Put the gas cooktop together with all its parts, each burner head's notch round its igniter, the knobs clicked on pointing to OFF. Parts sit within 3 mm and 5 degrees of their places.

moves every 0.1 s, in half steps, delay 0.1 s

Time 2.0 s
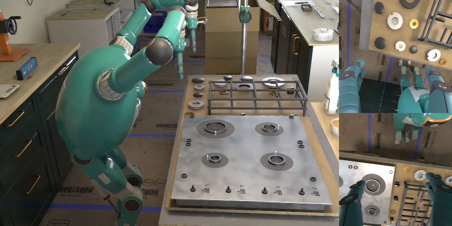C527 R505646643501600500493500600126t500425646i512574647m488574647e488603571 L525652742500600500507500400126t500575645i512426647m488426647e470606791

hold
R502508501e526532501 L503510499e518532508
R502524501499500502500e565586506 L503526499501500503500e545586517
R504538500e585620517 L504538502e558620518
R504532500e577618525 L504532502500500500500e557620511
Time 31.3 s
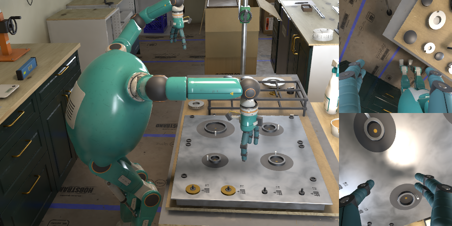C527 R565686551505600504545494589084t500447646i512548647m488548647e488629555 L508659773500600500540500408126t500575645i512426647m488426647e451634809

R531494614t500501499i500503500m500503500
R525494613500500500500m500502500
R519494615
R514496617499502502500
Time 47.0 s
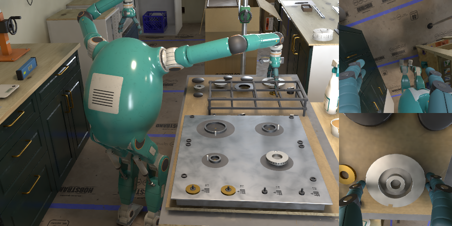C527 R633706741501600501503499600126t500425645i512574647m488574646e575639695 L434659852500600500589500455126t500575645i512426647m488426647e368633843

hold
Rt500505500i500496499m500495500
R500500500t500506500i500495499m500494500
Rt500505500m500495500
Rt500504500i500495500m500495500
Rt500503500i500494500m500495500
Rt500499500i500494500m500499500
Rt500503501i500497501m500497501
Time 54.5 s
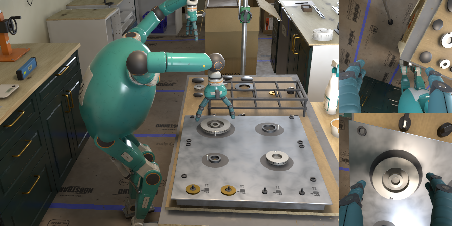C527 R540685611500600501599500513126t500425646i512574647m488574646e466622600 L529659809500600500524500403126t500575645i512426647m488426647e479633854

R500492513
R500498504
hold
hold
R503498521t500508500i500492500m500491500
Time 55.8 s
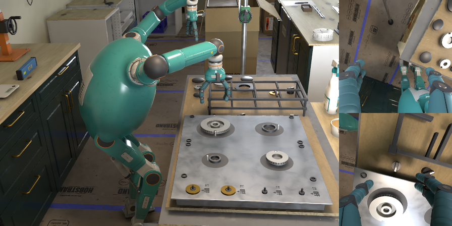C527 R544682649500600500598500521085t500445646i512548647m488546646e490630600 L529659809500600500524500403126t500575645i512426647m488426647e479633854

R502500609501494498500t500509500i500495500m500496500
R499500612500494500500t500509500i500496500e622554541
R496500613500492500500t500499500i500498500
R492500611500492500500t500506500i500493500m500492500
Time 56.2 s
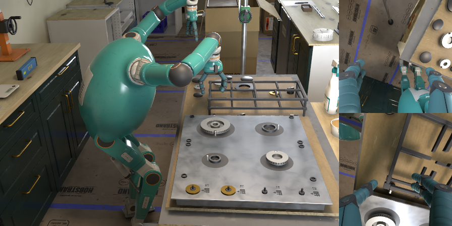C527 R544682673501600500597499526069t500455646i512542647m488541646e516641608 L529659809500600500524500403126t500575645i512426647m488426647e479633854

R489500609502494501500t500504500i500499500m500499500
R486500610502494501500t500508500i500495500m500495500
R484500610500494500500t500502500i500501500m500503500e576496597
R482502611500494500500e561480597
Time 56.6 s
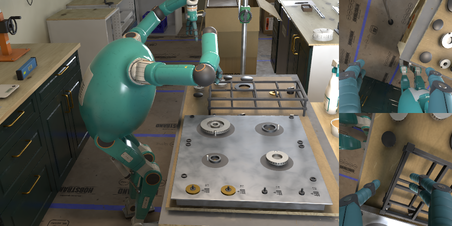C527 R541682697500600500595500531061t500460646i512538647m488537647e536645629 L529659809500600500524500403126t500575645i512426647m488426647e479633854

R481504608500492500500i500502500e549472598
R480526601e541492596
R479548592503494499500e535516587
R476562584503494499500e529530584
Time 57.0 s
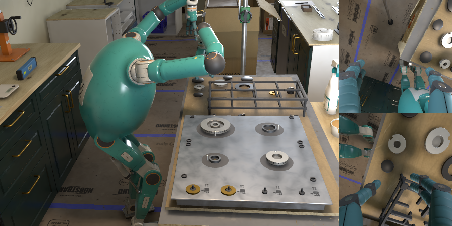C527 R537685720500600499594500535063t500459646i512539647m488539647e546644650 L529659809500600500524500403126t500575645i512426647m488426647e479633854

R478560576500496500500e524532577
R484546559500496500500e515524558
R489530539
R494516517
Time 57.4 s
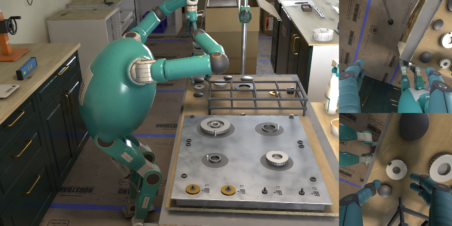C527 R533697735501600499592500538063t500459646i512539647m488540647e549649664 L529659809500600500524500403126t500575645i512426647m488426647e479633854

R498506504
hold
hold
R502518501503496499500
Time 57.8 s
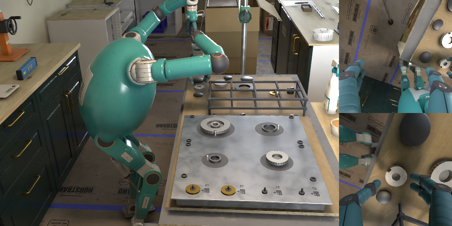C527 R532698736501600500592499538063t500459646i512539647m488540647e549650664 L529659809500600500524500403126t500575645i512426647m488426647e479633854

R502534501
R502538501502498501500
R499534502
R500520500
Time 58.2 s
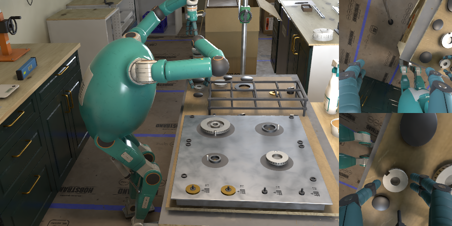C527 R532706736501600501592499540063t500459646i512539647m488540647e550654663 L529659809500600500524500403126t500575645i512426647m488426647e479633854

R500506500
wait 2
Rt500505500i500495500m500495500
hold
Rt500505500i500495500m500495500
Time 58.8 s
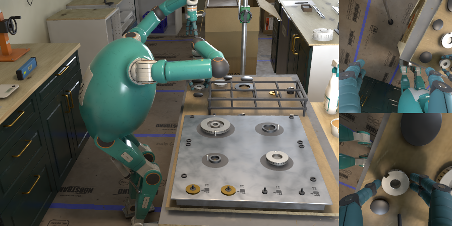C527 R532706736501600501592499540057t500463646i512536647m488537647e550655663 L529659809500600500524500403126t500575645i512426647m488426647e479633854

Rt500505500i500495500m500495500
Rt500505500i500495500m500495500
Rt500500499i500495500m500499500
Rt500508498i500494499m500494499
Rt500517496i500489497m500488498
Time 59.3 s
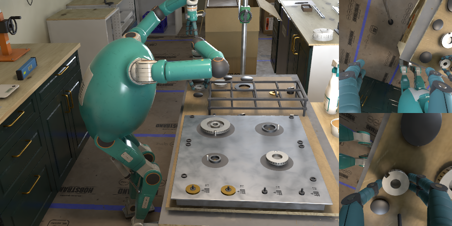C527 R532706736501600501592499540052t500464646i512532647m488534647e550655663 L529659809500600500524500403126t500575645i512426647m488426647e479633854

Rt500524493i500484495m500483496
Rt500523494i500484496
R500490500t500523494i500483496m500482496
R500476500
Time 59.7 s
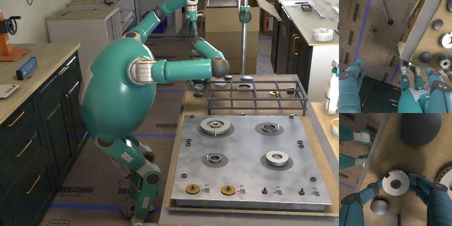C527 R532706736501600501592499540049t500467645i512532646m488533646e550654663 L529659809500600500524500403126t500575645i512426647m488426647e479633854

R503456493i500482496
R506436478500498500500
R510424459
R516420437500496500500
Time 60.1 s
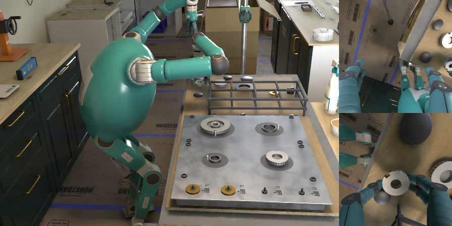C527 R533695733501600501591499541049t500467645i512532646m488533646e548648658 L529659809500600500524500403126t500575645i512426647m488426647e479633854

R521428422500494500500
R522444411
R521464402500496500500e455480402
R522484396500494500500
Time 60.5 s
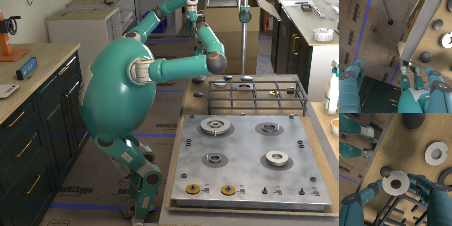C527 R538681715501600502590498544049t500467645i512532646m488533646e541642639 L529659809500600500524500403126t500575645i512426647m488426647e479633854

R520496390497494501500
R519502388497494501500
R518500389500494500500
R515500388500494500500
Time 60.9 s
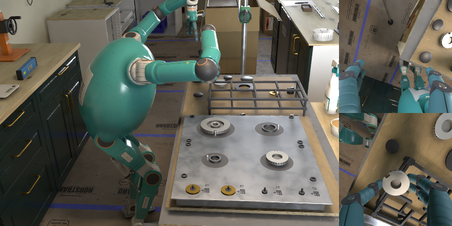C527 R542680691501600502588499548049t500467645i512532646m488533646e525641617 L529659809500600500524500403126t500575645i512426647m488426647e479633854

R513500387498494499500
R510500388498494499500
R510500388500494500500
R508500387500494500500
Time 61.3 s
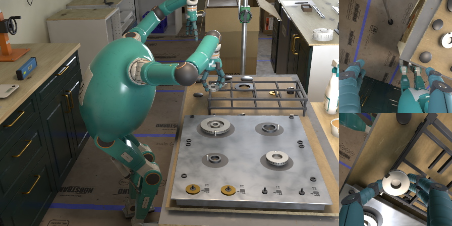C527 R545681666501600502586498552049t500467645i512532646m488533646e502635602 L529659809500600500524500403126t500575645i512426647m488426647e479633854

R505500385498494499500e402470474
R502502386498492499500
R501504388500492500500
R500508387500494500500
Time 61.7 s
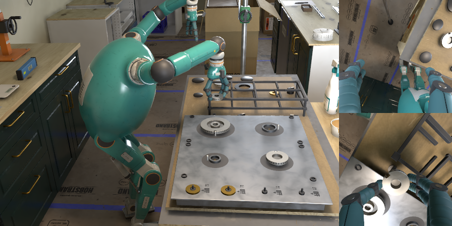C527 R546681641501600502583498556049t500467645i512532646m488533646e482629598 L529659809500600500524500403126t500575645i512426647m488426647e479633854

R498508386498494499500
R495506387498494499500
R493506387498494499500
R492508388498494499500
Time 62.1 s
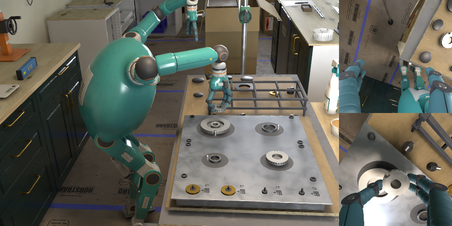C527 R545683617501600502580498559049t500467645i512532646m488533646e471626598 L529659809500600500524500403126t500575645i512426647m488426647e479633854

R491508388498492499500e478504499
R488506388498492499500e486508496
R485506389500494500500
R483506390499494502500
